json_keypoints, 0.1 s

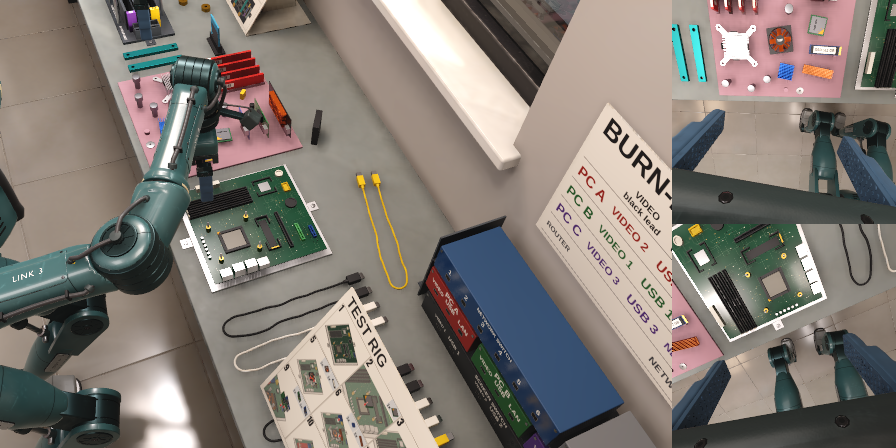R 460 51 255, 0 0 -100, 0 -100 0, 110. L 388 407 318, 0 0 -100, 0 -100 0, 110. Base. Camera 422 -738 1170, 21 56 -80, 97 -22 11
{"right": {"points": [460.4, 50.9, 375.3, 460.4, 115.8, 255.3, 460.4, -14.2, 255.4]}, "left": {"points": [388.0, 407.5, 437.6, 388.1, 342.5, 317.6, 388.0, 472.5, 317.6]}, "base": [0.0, 0.0, 0.000]}

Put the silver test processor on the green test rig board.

{"right": {"points": [460.4, 50.9, 375.4, 460.4, 115.9, 255.4, 460.4, -14.1, 255.4]}, "left": {"points": [388.0, 407.5, 437.7, 388.1, 342.5, 317.7, 388.0, 472.5, 317.7]}, "base": [2.1, 0.0, 0.001]}
